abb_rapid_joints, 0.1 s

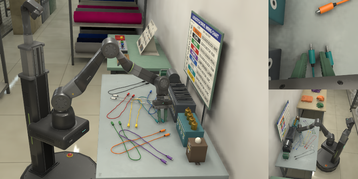R joints -34 48 70 -20 61 91, 631 231 15, 20 -23 -95, -74 -68 1, 26. Torso joints 296. Base. Camera 1137 -1179 921, -40 81 -43, 88 47 5
MoveAbsJ [-34.0,48.1,69.7,-19.8,61.4,90.7], vmax, fine, tool0;
g_MoveTo 25.9;
Set_torso [296.2];
Set_base [0.0,0.0,0.0];

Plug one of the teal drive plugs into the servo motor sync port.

MoveAbsJ [-34.0,48.1,69.7,-19.8,61.3,90.8], vmax, fine, tool0;
g_MoveTo 0.0;
Set_base [-0.1,-0.2,0.0];
